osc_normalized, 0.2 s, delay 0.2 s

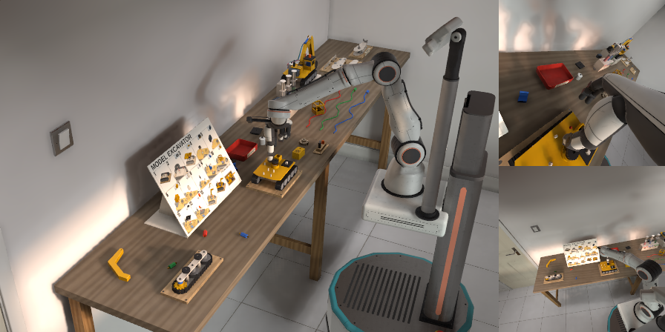R 601 62 104, 1 0 -100, 35 -94 0, 99, tips 29 5 177, 34 126 178, 9 126 178, -14 57 94, -30 56 85. Base. Camera -154 2231 1447, 31 -79 -53, -93 -37 0

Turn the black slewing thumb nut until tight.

[-0.059, 0.084, 0.003, 0.000, 0.000, 0.000, -0.39, -0.014, -0.007, -0.003, 0.000, 0.000, 0.000, 0.000, 0.000, 0.000, 0.000, 0.000, 0.000, 0.000, 0.000, 0.000, 0.000, 0.000, 0.000]
